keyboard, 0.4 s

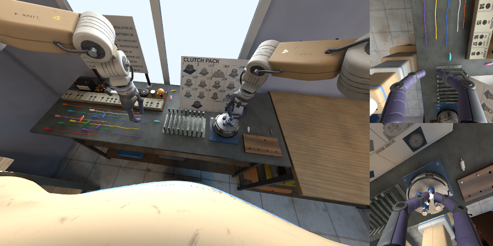R 241 501 361, 0 100 0, 80 0 -59, 5, tips 0 -11 146, 0 11 146. L -196 435 316, 0 100 0, 14 0 99, 23, tips 0 20 146, 0 -20 147. Base. Head 8 57. Camera 1426, 0 84 54, 100 0 0

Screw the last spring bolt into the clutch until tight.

R> f1 e35 x5
